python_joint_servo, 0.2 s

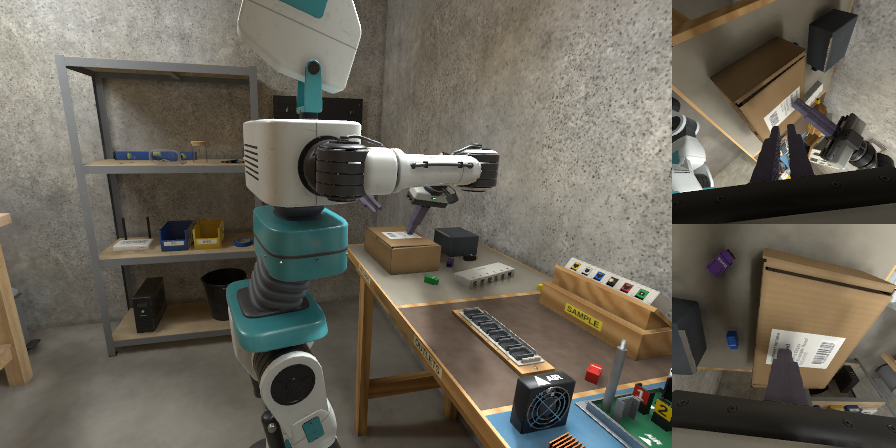R joints 89 2 -93 66 -71 67 -24, 479 139 104, -11 44 -89, -98 7 16, 0. L joints 100 96 -109 123 -48 45 -110, 396 233 165, 33 -76 -56, 78 -12 62, 12. Torso joints 393. Base. Camera -199 -785 422, 39 88 -26, 92 -40 2
right.servo_j([1.552, 0.043, -1.621, 1.160, -1.242, 1.167, -0.422])
right.gripper.move(0.000)
left.servo_j([1.747, 1.667, -1.909, 2.143, -0.837, 0.779, -1.927])
left.gripper.move(0.012)
torso.move(0.393)
base.move(0.000, 0.000, 0.000)

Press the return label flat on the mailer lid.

right.servo_j([1.545, 0.040, -1.625, 1.155, -1.246, 1.162, -0.425])
left.servo_j([1.771, 1.622, -1.864, 1.999, -0.762, 0.891, -1.972])
